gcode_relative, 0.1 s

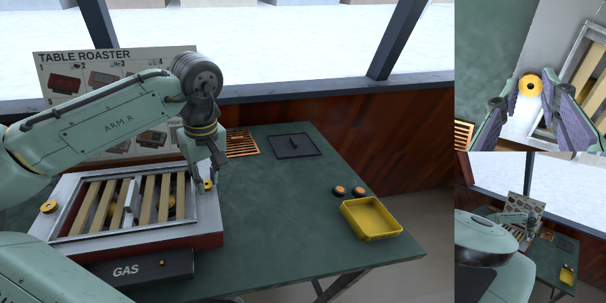R 562 -19 112, 0 0 -100, -35 94 0, 27. Base. Camera 239 -14 478, 75 -13 -65, -17 -99 0

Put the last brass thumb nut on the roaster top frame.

G91 G1 X0.0 Y0.0 Z0.0 A0.0 B0.0 C-11.7 S21.1
